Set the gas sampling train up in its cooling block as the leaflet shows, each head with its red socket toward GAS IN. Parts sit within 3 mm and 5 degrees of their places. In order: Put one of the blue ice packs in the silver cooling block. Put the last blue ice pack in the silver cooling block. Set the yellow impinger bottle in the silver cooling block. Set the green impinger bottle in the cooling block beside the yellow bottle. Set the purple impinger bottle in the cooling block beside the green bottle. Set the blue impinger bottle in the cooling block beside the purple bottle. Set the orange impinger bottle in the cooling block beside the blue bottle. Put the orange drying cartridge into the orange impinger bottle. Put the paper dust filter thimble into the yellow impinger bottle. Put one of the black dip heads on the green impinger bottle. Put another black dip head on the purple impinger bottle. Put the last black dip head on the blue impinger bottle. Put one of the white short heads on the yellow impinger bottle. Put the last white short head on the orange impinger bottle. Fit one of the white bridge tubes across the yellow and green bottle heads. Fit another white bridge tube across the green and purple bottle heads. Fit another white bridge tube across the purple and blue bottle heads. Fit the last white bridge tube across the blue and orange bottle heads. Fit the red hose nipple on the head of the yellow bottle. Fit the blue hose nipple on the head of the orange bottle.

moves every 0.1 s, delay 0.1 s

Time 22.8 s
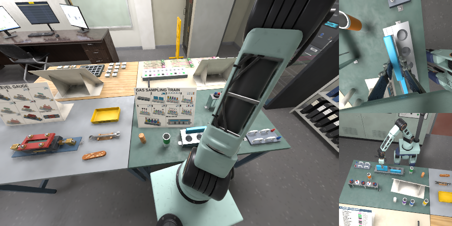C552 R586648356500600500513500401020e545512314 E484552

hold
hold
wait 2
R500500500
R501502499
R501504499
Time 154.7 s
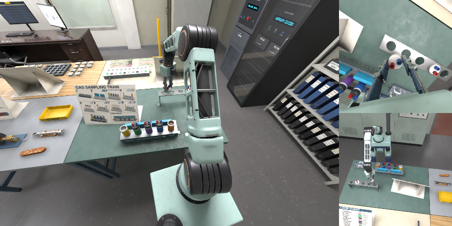C552 R492636418500600501566499575044e516531340 E484552

R466498462499514500500
R465498462499515500500
R466498462499515500500
R465498461499516500500
R465498462499516500500
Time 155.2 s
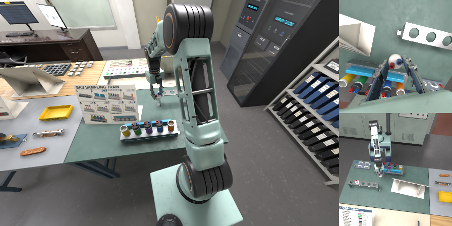C552 R473635397500600501585499552044e506521328 E484552

R466498462499516500500
R466499461500517500500
R466499462500516500500
R465498462499516500500
R466498462499516500500
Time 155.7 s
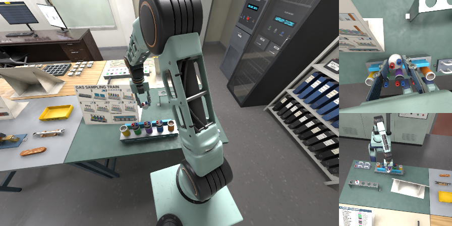C552 R452635373501600500598499520044e497515317 E484552

R466498462500515500500
R466499462500514500500
R465499462499514501500
R466499463499513501500
R468502465500511500500
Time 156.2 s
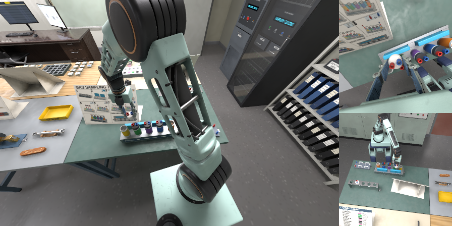C552 R434634352500600500600500494044e489514307 E484552

R471506468500509500500
R482513479499506500500
R493516491
R498510498
R499503500500500501500
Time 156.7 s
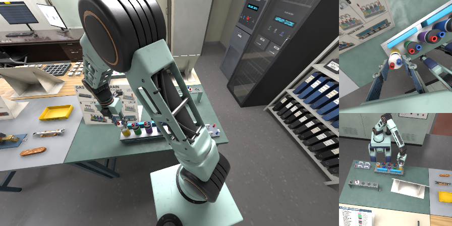C552 R427640345501600500599499487044e483516305 E484552

hold
R501499500
hold
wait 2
R500501500
R500503500501501500500
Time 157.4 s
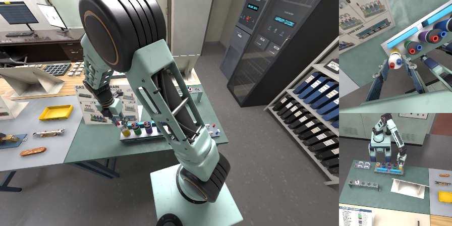C552 R427640345500600500599500487044e483516305 E484552

R500505500
R500505500
R501506500
R501506500
R500505500
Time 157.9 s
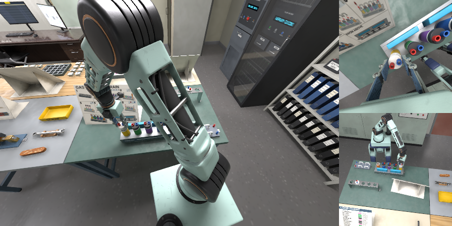C552 R427643345500600501599500486044e481517305 E484552

R500505500
R500505500
R500505500
R500505500
R501506500
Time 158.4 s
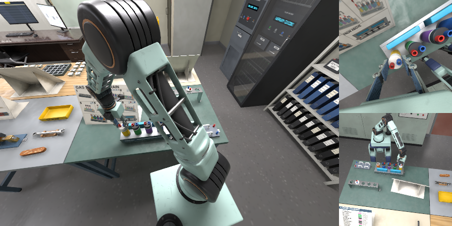C552 R427646345500600501599500486044e480518306 E484552

R501506500
R500505500
R500500500
hold
hold
